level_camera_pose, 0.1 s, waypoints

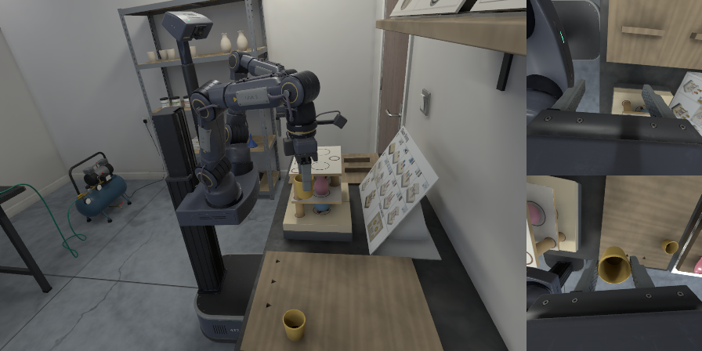R 63 347 642, -1 100 -1, 5 -1 -100, 48. L 72 408 1191, -2 99 -10, 98 0 -21, 90. Base. Camera 644, -5 45 89, 99 12 0
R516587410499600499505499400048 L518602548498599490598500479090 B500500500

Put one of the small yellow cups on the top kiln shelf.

R520586425500600500506500400039 B500501500
